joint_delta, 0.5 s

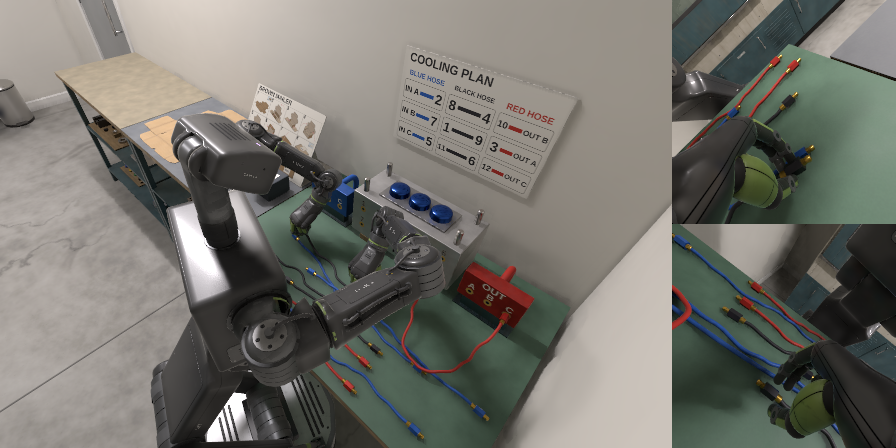R joints 94 -1 -116 74 -51 95 47, 370 -9 50, -1 -7 -100, -93 -36 3, 23, tips 15 27 124, 24 65 125, 6 65 125, -10 40 66, -21 39 60. L joints 86 63 -105 113 -73 95 57, 298 306 43, 5 8 -100, 99 10 6, 10, tips 16 -33 124, 24 -60 125, 7 -56 124, -10 -42 56, -22 -42 51. Torso joints 447. Base. Camera -1 -513 922, 33 63 -70, 90 -45 2

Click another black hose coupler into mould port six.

R446494537457488568504499t500501500i500501500m500500500r500500501l500501500 L500500499500500499500490t503472489i497516494m498513494r500501501l500500500 T501 B500500500
